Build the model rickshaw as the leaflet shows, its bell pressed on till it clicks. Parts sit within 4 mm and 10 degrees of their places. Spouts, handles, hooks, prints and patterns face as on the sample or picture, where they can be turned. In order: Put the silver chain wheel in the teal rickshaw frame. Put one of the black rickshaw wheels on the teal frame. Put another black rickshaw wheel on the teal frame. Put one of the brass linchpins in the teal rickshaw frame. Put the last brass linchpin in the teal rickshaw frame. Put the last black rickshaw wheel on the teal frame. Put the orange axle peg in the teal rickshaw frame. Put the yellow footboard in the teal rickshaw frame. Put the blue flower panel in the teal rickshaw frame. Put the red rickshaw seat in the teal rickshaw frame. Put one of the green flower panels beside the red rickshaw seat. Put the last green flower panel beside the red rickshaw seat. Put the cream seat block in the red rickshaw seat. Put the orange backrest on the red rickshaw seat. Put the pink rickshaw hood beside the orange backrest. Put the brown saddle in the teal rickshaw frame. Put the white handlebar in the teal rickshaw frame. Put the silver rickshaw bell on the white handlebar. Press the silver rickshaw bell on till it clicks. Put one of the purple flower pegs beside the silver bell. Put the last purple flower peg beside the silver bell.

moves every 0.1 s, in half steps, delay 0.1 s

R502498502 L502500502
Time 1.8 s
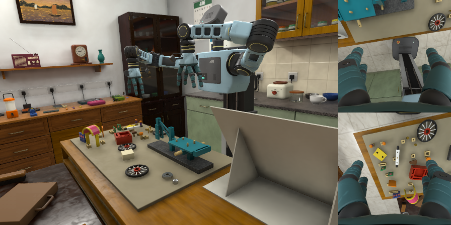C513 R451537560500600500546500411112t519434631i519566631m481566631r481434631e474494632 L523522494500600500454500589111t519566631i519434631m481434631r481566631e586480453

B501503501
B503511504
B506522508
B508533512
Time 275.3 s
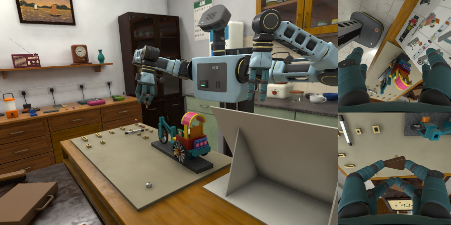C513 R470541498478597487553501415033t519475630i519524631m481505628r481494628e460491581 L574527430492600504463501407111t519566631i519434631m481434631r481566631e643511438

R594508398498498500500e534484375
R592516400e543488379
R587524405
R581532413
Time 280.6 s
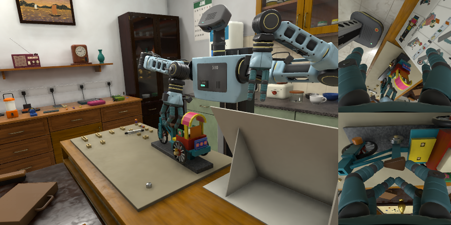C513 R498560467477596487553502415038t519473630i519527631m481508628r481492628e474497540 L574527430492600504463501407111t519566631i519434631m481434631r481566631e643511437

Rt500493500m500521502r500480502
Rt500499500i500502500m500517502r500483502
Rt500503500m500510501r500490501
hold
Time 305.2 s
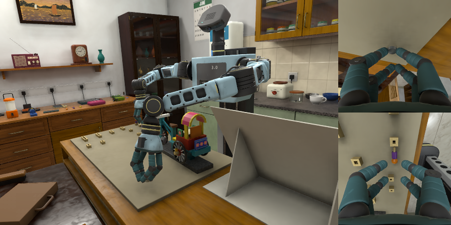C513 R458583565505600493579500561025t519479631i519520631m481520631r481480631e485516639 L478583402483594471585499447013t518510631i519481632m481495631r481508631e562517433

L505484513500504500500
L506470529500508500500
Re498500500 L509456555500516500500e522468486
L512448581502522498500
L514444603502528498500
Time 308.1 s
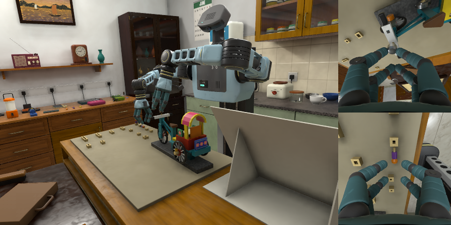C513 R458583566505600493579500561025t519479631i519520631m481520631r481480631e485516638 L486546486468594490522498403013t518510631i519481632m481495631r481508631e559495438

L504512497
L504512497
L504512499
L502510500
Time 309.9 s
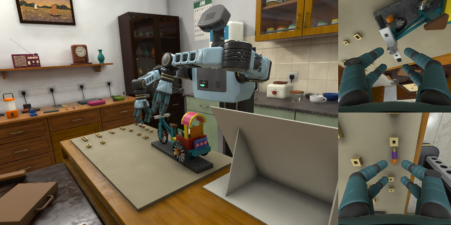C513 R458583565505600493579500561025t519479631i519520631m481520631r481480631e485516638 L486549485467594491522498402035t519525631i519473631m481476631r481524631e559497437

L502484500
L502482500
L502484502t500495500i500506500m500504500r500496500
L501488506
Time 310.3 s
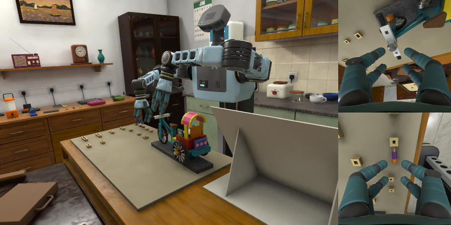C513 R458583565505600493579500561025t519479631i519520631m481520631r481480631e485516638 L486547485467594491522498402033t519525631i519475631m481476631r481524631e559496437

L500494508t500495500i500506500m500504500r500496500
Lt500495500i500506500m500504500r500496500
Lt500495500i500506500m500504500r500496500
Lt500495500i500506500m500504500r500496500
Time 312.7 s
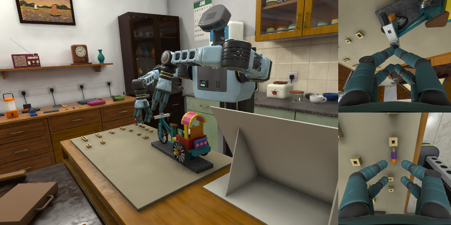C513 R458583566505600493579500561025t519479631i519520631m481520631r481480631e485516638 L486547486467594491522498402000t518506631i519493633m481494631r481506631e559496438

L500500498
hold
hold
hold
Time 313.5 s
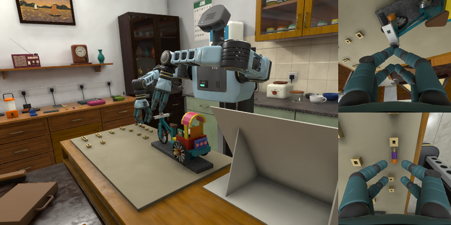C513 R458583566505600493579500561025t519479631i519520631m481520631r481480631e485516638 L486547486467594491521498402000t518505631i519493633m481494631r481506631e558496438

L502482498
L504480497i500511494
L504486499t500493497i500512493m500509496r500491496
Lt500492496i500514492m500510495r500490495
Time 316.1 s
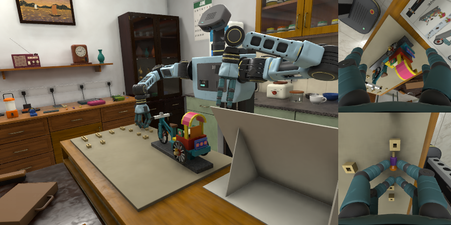C513 R458590565504600493579501561010t519485632i519511631m481508631r481494631e484515637 L552534443484599501477497403111t519566631i519434631m481434631r481566631e631507430

Rt500507498i500493498m500495497r500506497 L602490439500518490500
Rt500510496i500488495m500489494r500512494 L588492448500516492500
Rt500512496i500485494m500486493r500515493 L571494459500514492500
Rm500487494r500514493 L551496471
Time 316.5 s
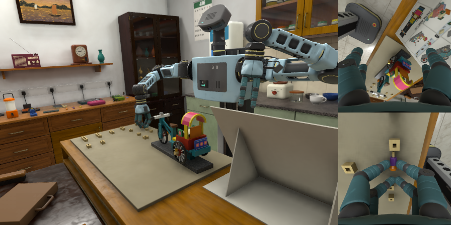C513 R458590565505600493579500561008t519486631i519510631m481507630r481495631e483515637 L569533433489599503466499406111t519566631i519434631m481434631r481566631e644510438

Ri500486494 L529498484499506496500
L515498493
hold
hold
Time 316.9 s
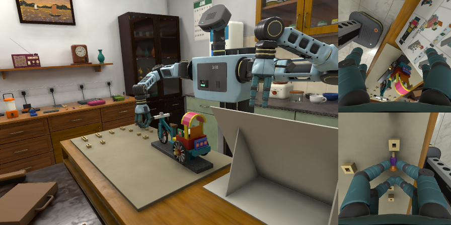C513 R458590565505600493579500561007t519486631i519509631m481507630r481496630e483515637 L576532429491600504462500407111t519566631i519434631m481434631r481566631e647512441

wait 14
L500500502
L499500504
hold
hold
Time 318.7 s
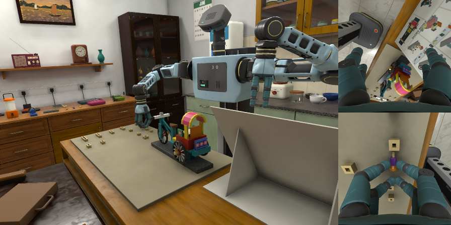C513 R458590565505600493579500561007t519486631i519509631m481507630r481496630e483515637 L576532429492600504462500407111t519566631i519434631m481434631r481566631e647511441

hold
L500498502
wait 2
R502494502t500509497i500487494m500489495r500512494
R502484502i500488495m500490495r500511495
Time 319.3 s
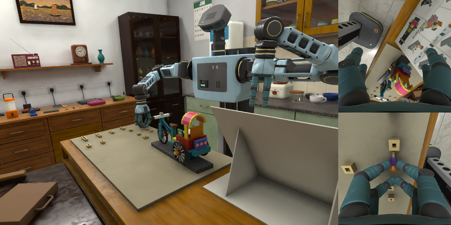C513 R458590565505600493579500561007t519486631i519509631m481507630r481496630e483515637 L575532429492600504462500407111t519566631i519434631m481434631r481566631e647511441

R504470499t500508497r500510495
R505460497i500489495m500491496
R505466495r500509495
Rt500507497
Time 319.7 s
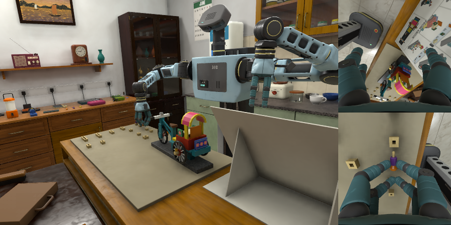C513 R458586565505600493579500561007t519487631i519510631m481507630r481495631e484515638 L575532429492600504462500407111t519566631i519434631m481434631r481566631e647511441

Ri500489495m500492496
Rt500507498r500509496
hold
hold
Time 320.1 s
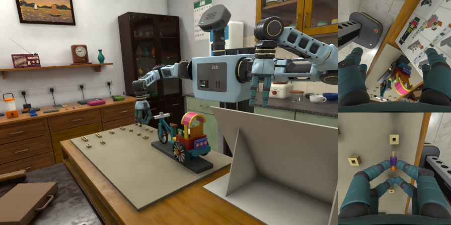C513 R459584564505600493579500561007t519486631i519510631m481507630r481495630e484515638 L575532429492600504462500407111t519566631i519434631m481434631r481566631e647511441

Ri500490496
hold
R500500502
hold
hold
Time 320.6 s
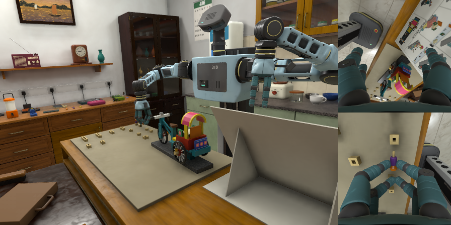C513 R459585564505600493579500561007t519486631i519510631m481507630r481495630e484515638 L575532429492600504462500407111t519566631i519434631m481434631r481566631e647511441

R504484491499496494500
R509468474497490484500
R516454448492484471500
R522446424488478460500
R526440403484472448500
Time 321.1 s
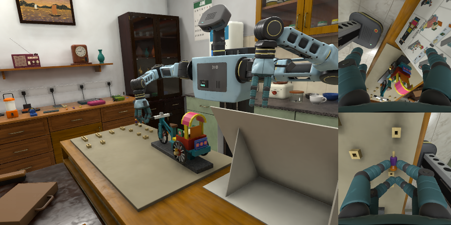C513 R460581561512599492577495564007t519487631i519510631m481507630r481495630e481514635 L575532429492600503462500407111t519566631i519434631m481434631r481566631e647511441

R529436388478468441500
R531432380473466438500e424470393
R535432377471468436500e431472387 Le499504496
R536432375467470437500e440482381
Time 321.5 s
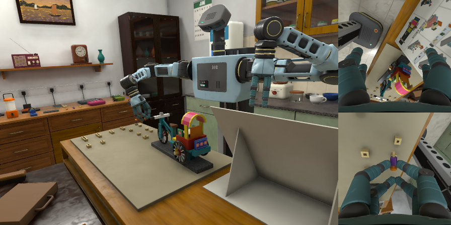C513 R465571544543589488561481577007t519487631i519510631m481507630r481495630e469510621 L575532429492600503462500407111t519566631i519434631m481434631r481566631e647511441

R536432375465472436500e450500381
R536432375461474436500e457514374
R536434375461476436500
R536434375459478437500
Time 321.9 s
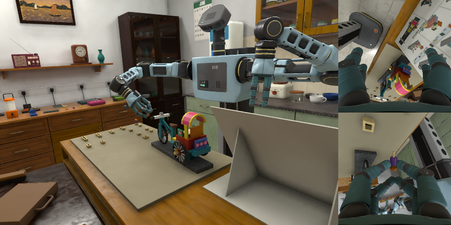C513 R471560524573566484539478589007t519487631i519510631m481507630r481495630e460509602 L575532429492600503462500407111t519566631i519434631m481434631r481566631e647512441

R539436376457482435500
R537438378457486437500
R536442385457490439500
R534450395461492445500
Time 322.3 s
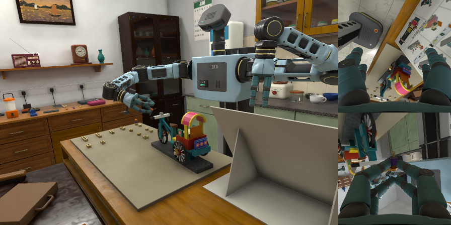C513 R477548504593533483522488597007t519487631i519510631m481507630r481495630e457515582 L575532429492600503462500407111t519566631i519434631m481434631r481566631e647512441

R531462408466496452500
R523488432475498464500
R516510456483500477500
R508518480
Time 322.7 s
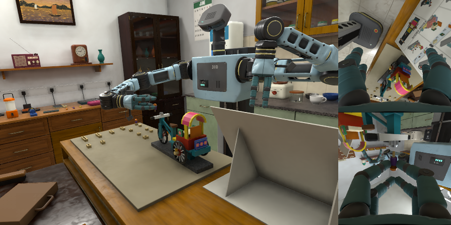C513 R482541488599503483516502599007t519487631i519510631m481507630r481495630e460523565 L576532429492600503462500407111t519566631i519434631m481434631r481566631e647512441

R505512493495502493500
hold
hold
hold
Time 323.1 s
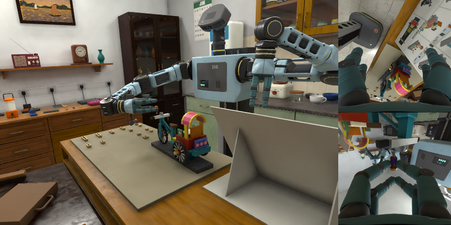C513 R483543485599497483517505598007t519487631i519510631m481507630r481495630e462527561 L575532429492600504462500407111t519566631i519434631m481434631r481566631e647512441

hold
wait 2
R499498506
hold
hold
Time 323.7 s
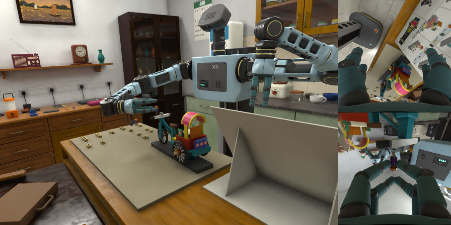C513 R483543485598497483517505598007t519487631i519510631m481507630r481495630e462527561 L576532429492600504462500407111t519566631i519434631m481434631r481566631e647512441

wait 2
R500502502
R500504502502498500500
R500506500502498498500
R498508500
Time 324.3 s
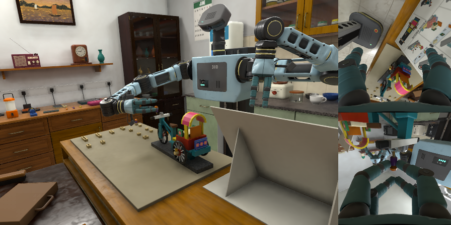C513 R482543485598497483517505598007t519487631i519510631m481507630r481495630e462527561 L576532429492600504462500407111t519566631i519434631m481434631r481566631e647512441

R498508500502498498500
R498508502
R500508502
R501508504
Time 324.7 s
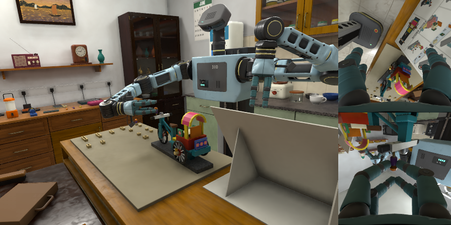C513 R482545485599496484516504599007t519487631i519510631m481507630r481495630e463528559 L575532429492600504462500407111t519566631i519434631m481434631r481566631e647512441

R501508504
R501508504
R501508504
hold
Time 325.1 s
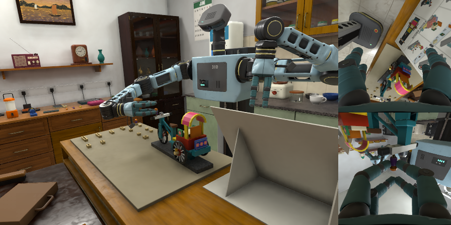C513 R482546485599496484516504599007t519486631i519510631m481507630r481495630e464528558 L576532429492600504462500407111t519566631i519434631m481434631r481566631e647512441

R501498504
hold
hold
hold
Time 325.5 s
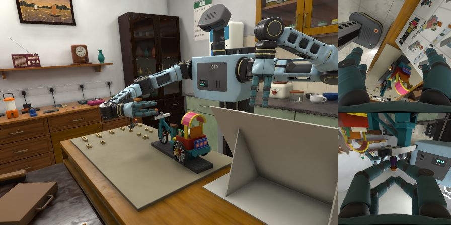C513 R482547485599496484516504599007t519486631i519510631m481507630r481495630e464529558 L576532429492600504462500407111t519566631i519434631m481434631r481566631e647512441

hold
hold
hold
hold
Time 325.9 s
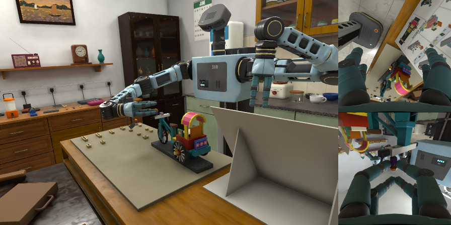C513 R482546485599496484516503599007t519486631i519510631m481507630r481495630e464529558 L576532429492600504462500407111t519566631i519434631m481434631r481566631e647512441

R500502502500500498500
R500504502501502496500t500506498m500493497r500508496
R500506502
R500508502503502495500
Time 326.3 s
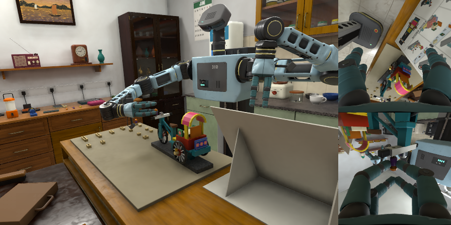C513 R482547485599494484516503599007t519486631i519510631m481507630r481495630e464529558 L576532429492600504462500407111t519566631i519434631m481434631r481566631e647512441

R501508504
R501508504503500495500
R500510502503500495500
R500510502503502495500
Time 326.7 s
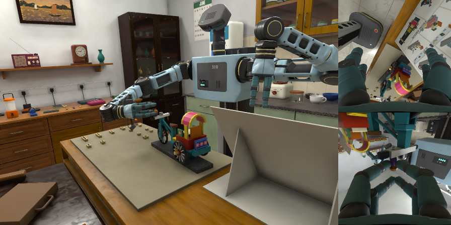C513 R482548485598492483517501599007t519486631i519510631m481507630r481495630e464530558 L576532429492600504462500407111t519566631i519434631m481434631r481566631e647512441

R500510502501502496500
R501508504501502496500
hold
hold
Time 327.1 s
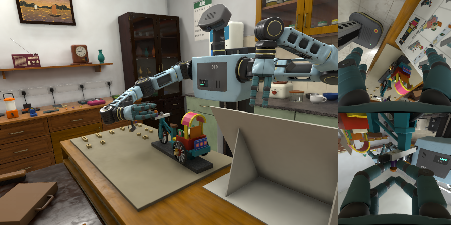C513 R481549484598490482518500598007t518486631i519510631m481507630r481495630e465531557 L576532429492600504462500407111t519566631i519434631m481434631r481566631e647512441

R501504504
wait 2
R501500504
R500498502t500504499i500493497m500495498r500505498
Rt500501499i500498499m500498499r500502499
Rt500499500i500501500m500501500r500499500
R501498504t500497500i500503500m500503500r500497500
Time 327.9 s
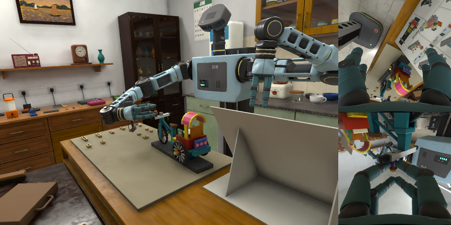C513 R481549484598490482518499598009t518486631i519511631m481508630r481495631e465532557 L576532429492600504462500407111t519566631i519434631m481434631r481566631e647512441

Rt500495500i500505500m500505500r500495500
Rt500494500i500508500m500508500r500489500
Rt500498500i500506500m500508501
Rt500501500i500503500
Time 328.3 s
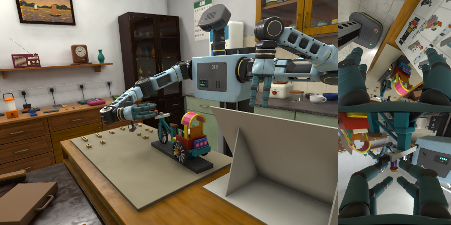C513 R481549484598490482518499598020t518480631i519516631m481514631r481488631e465531557 L575532429492600504462500407111t519566631i519434631m481434631r481566631e647512441

Rm500503500
Rr500498500
hold
hold
R492494520
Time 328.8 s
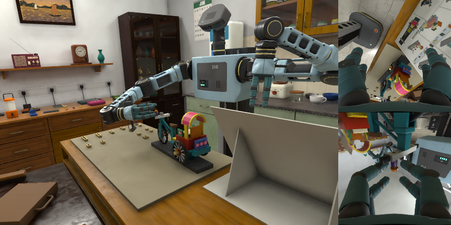C513 R481549484598490482518499598020t518482631i519518631m481518631r481482631e465531557 L576532429492600504462500407111t519566631i519434631m481434631r481566631e647512441

R477492539500500502500t500498500i500502500m500503500r500498500
R454500556506504511500
R438512569512508520500r500498500
R432522587518512529500
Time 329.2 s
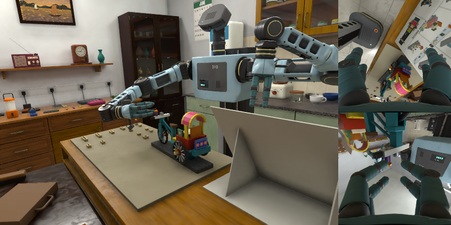C513 R477549490598493481519498598023t518480631i519520631m481520631r481481631e463531561 L576532429492600504462500407111t519566631i519434631m481434631r481566631e647512441

R437526604521514535500
R446528621524516538500
R454526629524518540500e484448638
R459526634524518540500
